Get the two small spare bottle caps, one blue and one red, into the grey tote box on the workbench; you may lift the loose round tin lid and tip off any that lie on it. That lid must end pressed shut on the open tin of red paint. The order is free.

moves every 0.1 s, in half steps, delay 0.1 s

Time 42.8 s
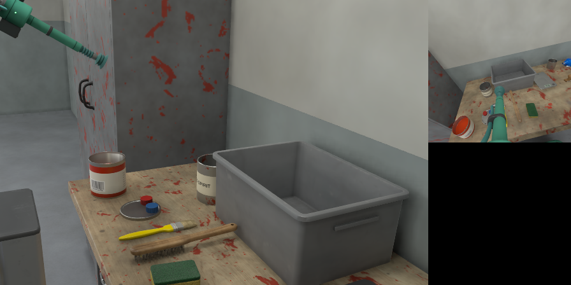C519 R445535472578553534538503408040e417507356

hold
R503512510501500506500
R504532524500500513500
R506554538499502520500
R509574550500502528500
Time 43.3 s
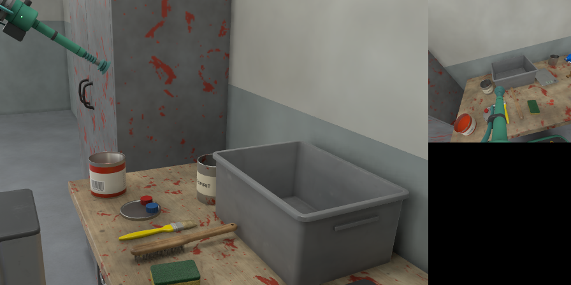C519 R446542476573560533537507407040e414506359

R511584557501502531500
R509586556501502531500
R509590556501502531500
R511588554501502531500
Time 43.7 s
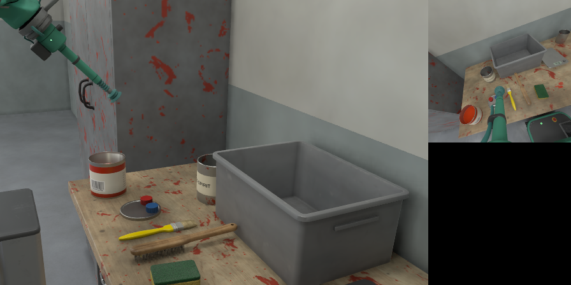C519 R448559487560574532533514406040e409505366

R509590553501502531500
R507590552502502530500
R510592549500502528500
R508592547499504527500
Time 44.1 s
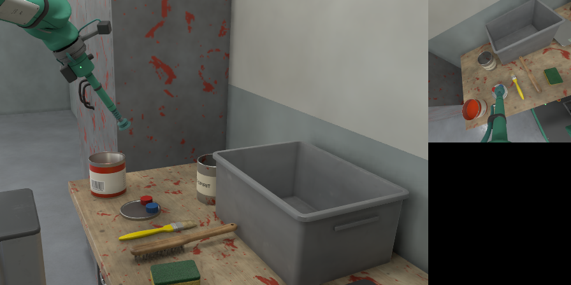C519 R450582500539587530525521406040e407504383

R508594545500504526500
R508596542500502523500
R507596539501502521500
R506596538499502520500
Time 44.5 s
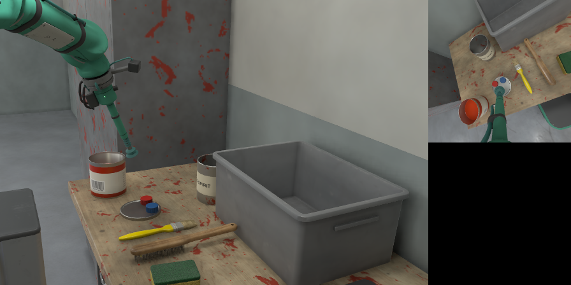C519 R452604510523593528518524405040e411506399

R505596532499502520500
R506594531499502517500
R504580524500502513500
R502558517501502508500
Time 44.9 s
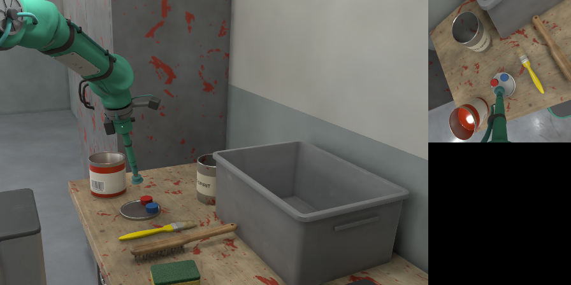C519 R453623516512596525514524404040e416510411

R501532508501502506500
R500512503
hold
hold
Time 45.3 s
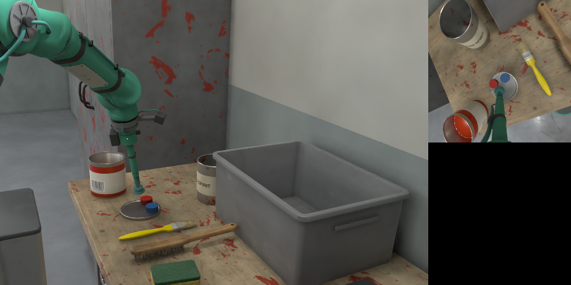C519 R453629518509596525512524404040e418513417

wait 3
R498496499
hold
hold
R500500500
